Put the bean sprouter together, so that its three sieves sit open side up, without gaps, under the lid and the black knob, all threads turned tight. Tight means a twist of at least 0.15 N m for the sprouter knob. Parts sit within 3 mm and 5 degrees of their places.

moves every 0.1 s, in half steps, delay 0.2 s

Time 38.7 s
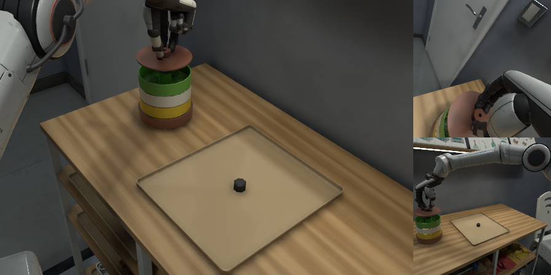C538 R472635519500600500530500595025t522543676i533588678m509589678r486561579l469559572e442558386

R499504496
R497506497500500497500
R497508497500500497500
R497508497
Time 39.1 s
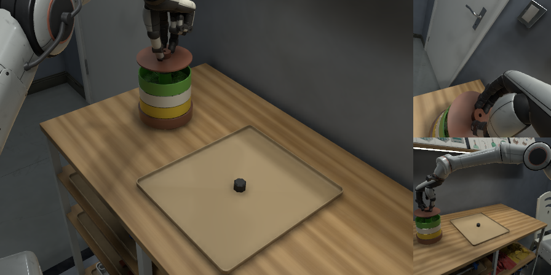C538 R472636519502600501530499595025t522543676i533588678m509589678r486561579l469559572e442557385

R500506497
R500506497
R499506496
R499506496
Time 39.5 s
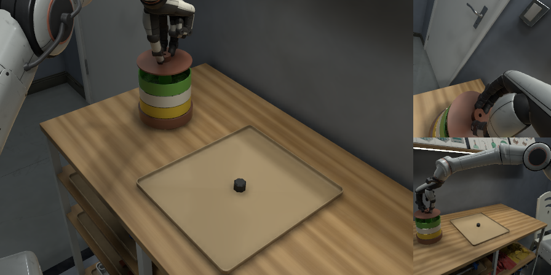C538 R472639519502600501530498595025t522542676i533588678m509589678r486561579l469559572e442557386

R500506497
R500506497
R499506498
R499506498
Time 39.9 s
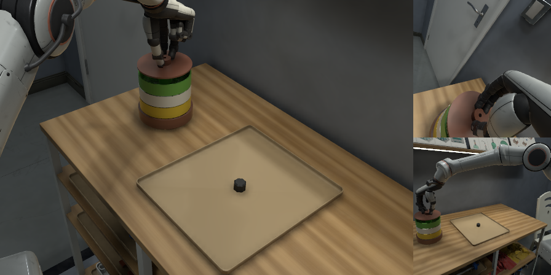C538 R472641519502600501530498595025t522542676i533588678m509589678r486561579l469559572e442557386

R500506497
R499506496
R499508496
R499508498
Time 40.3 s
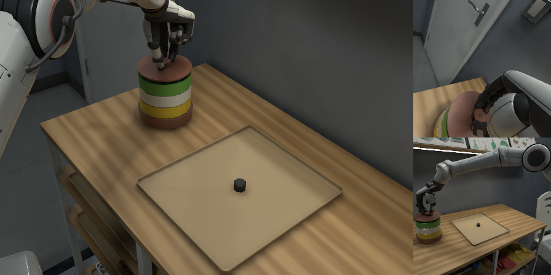C538 R472643519502600501530498595025t522542676i533588678m509589678r486561579l469559572e442558386

R499506498
R500506497
R499506496
hold
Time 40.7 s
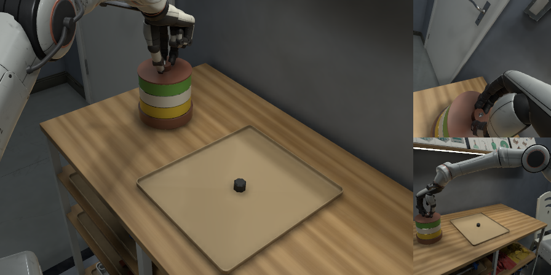C538 R472645519502600501530498595025t522542676i533588678m509589678r486561579l469559572e442559387

R500496497
hold
hold
hold
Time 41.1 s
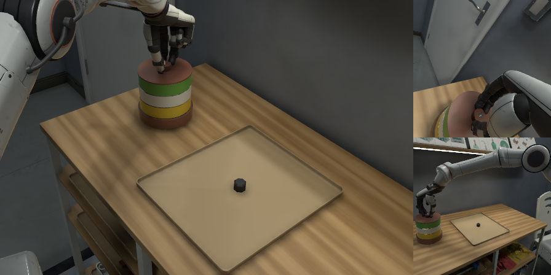C538 R472645519502600501530498595025t522542676i533588678m509589678r486561579l469559572e442559387

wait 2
Rt500508498i500496499m500496498
Rt499500500i500499500m500499500
R497494497t500499500i500501500m500501500
R497490497t500499500i499502500m500502500
R499474496t500499500i500503500m500502500
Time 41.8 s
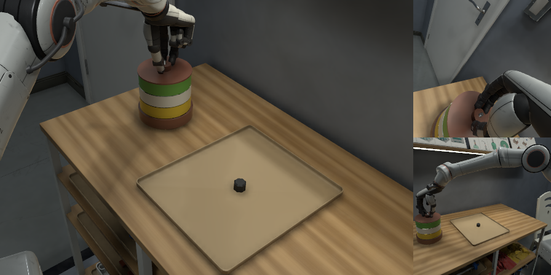C538 R472645519502600501530498595026t521541676i534588678m509589678r486561579l469559572e442559387

R500458497t500498500i500503500m500503500
R499450498t500492500i500509500m500509500r500497504l500498504
R497458497t500489500i500512500m500512500r500496505
R497474497t500492500r500499507l501497505
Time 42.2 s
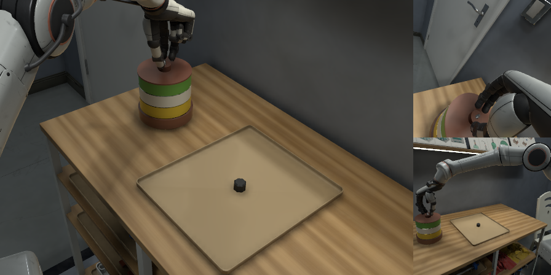C538 R472639519503600501530498595033t521539677i534592678m509593678r486561580l469559572e442557385

R500490497r500499505l501499507
Rl501499505
Rr500500503l501500505
Rr500500503l500500502
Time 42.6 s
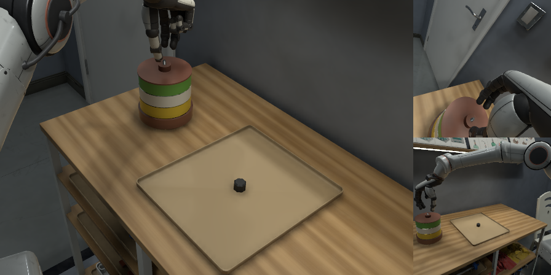C538 R472635519503600501530498595053t521529677i534603678m509604678r486558588l469556581e442556385

Rt500495501i499507502m499494497r500500503l500500501
Rt500482503i496522503m498475481r500500503
Rt500468501i494533501m499462456r500500503
Rt500465497i491529497m500468445l501500501
